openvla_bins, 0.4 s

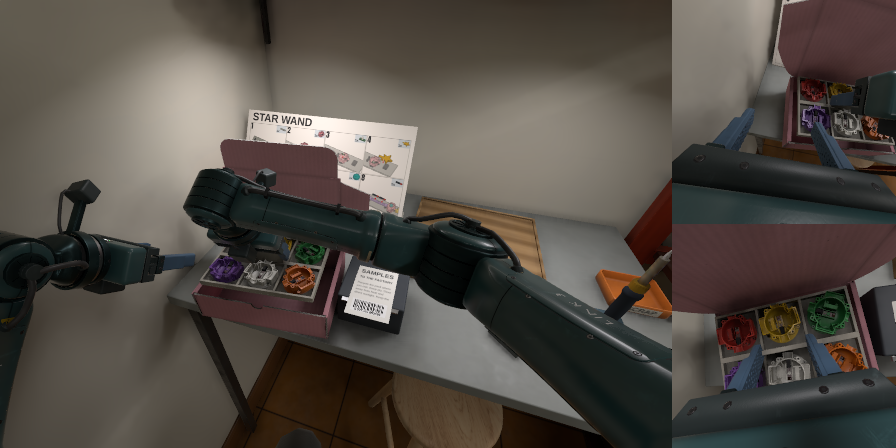R -129 51 567, 10 39 91, 98 12 -15, 59. L -285 51 502, 21 5 98, 96 17 -22, 80. Base. Head -6 38. Camera 1327, 0 -79 -62

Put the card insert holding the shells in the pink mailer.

134 150 148 128 129 129 114 128 128 128 128 128 128 185 128 128 128 128 128
